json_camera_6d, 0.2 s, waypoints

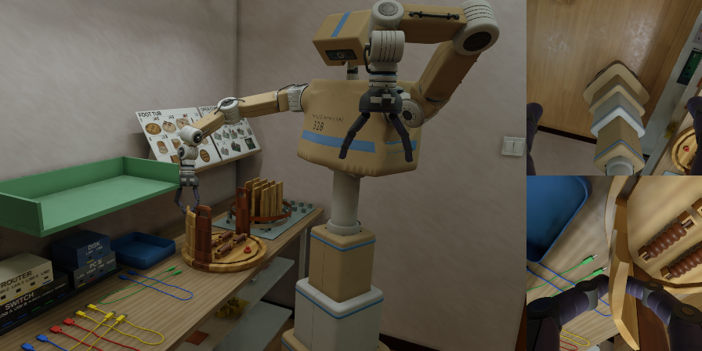R -309 141 1563, -1 100 -1, 97 1 24, 8, tips 0 -10 145, 0 14 146. L 258 -48 880, -2 97 24, -99 -5 11, 126, tips 0 75 146, 0 -74 147. Base. Camera 716, 2 -97 -24
{"right": {"position": [-0.309, 0.141, 1.563], "rotation": [-0.236, 0.013, 0.972, 0.972, 0.009, 0.236], "gripper": 0.008, "thumb": [0.000, -0.010, 0.145], "index": [0.000, 0.014, 0.146]}, "left": {"position": [0.258, -0.048, 0.880], "rotation": [-0.116, 0.232, -0.966, -0.993, -0.050, 0.108], "gripper": 0.126, "thumb": [0.000, 0.075, 0.146], "index": [0.000, -0.074, 0.147]}, "base": [0.000, 0.000, 0.000]}

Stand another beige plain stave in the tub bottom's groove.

{"right": {"position": [-0.308, 0.138, 1.562], "rotation": [-0.236, 0.013, 0.972, 0.972, 0.009, 0.236], "gripper": 0.012, "thumb": [0.000, -0.013, 0.145], "index": [0.000, 0.017, 0.146]}, "left": {"position": [0.258, -0.048, 0.880], "rotation": [-0.116, 0.232, -0.966, -0.993, -0.050, 0.107], "gripper": 0.126, "thumb": [0.000, 0.075, 0.146], "index": [0.000, -0.074, 0.147]}, "base": [0.000, 0.000, 0.000]}
